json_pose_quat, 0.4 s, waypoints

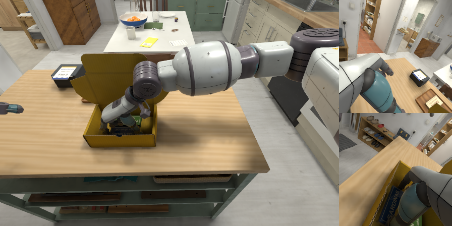R 626 -22 22, 1 0 -100, 40 92 0, 72, tips 22 -8 153, 21 114 154, 9 55 79. L 664 242 244, 54 -56 -62, -70 -71 4, 83, tips 21 14 152, 22 -125 154, 8 -54 93. Base. Camera 217 -33 515, 63 -28 -72, -41 -91 0
{"right": {"position": [0.626, -0.022, 0.022], "rotation": [0.003, 0.204, 0.979, -0.002], "gripper": 0.072, "thumb": [0.022, -0.008, 0.153], "index": [0.021, 0.114, 0.154], "middle": [0.009, 0.055, 0.079]}, "left": {"position": [0.664, 0.242, 0.244], "rotation": [0.179, 0.837, -0.333, 0.396], "gripper": 0.083, "thumb": [0.021, 0.014, 0.152], "index": [0.022, -0.125, 0.154], "middle": [0.008, -0.054, 0.093]}, "base": [0.000, 0.000, 0.000]}

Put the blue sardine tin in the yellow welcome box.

{"right": {"position": [0.626, -0.022, 0.023], "rotation": [0.002, 0.204, 0.979, -0.004], "gripper": 0.073, "thumb": [0.022, -0.010, 0.153], "index": [0.021, 0.115, 0.154]}, "left": {"position": [0.664, 0.242, 0.243], "thumb": [0.021, 0.013, 0.152], "index": [0.022, -0.130, 0.153], "middle": [0.008, -0.055, 0.093]}}
